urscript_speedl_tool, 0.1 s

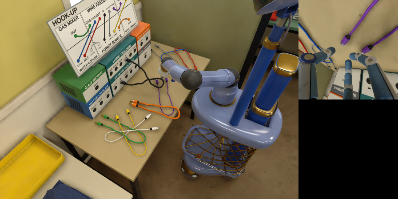R 59 1045 1109, -6 86 51, -99 0 -12, 29, tips 0 -44 147, 10 6 147, -10 6 146. Base. Camera 1911, -3 76 64, 100 4 0

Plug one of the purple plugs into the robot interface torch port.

speedl(in_tool([0.080, -0.041, 0.116, 0.20, 0.01, 0.19]), a=5)
rq_move(202)
set_thumb([0.000, 0.000, 0.000])
set_index([0.000, 0.000, 0.000])
set_middle([0.000, 0.000, 0.000])
set_base([0.000, 0.000, 0.00])
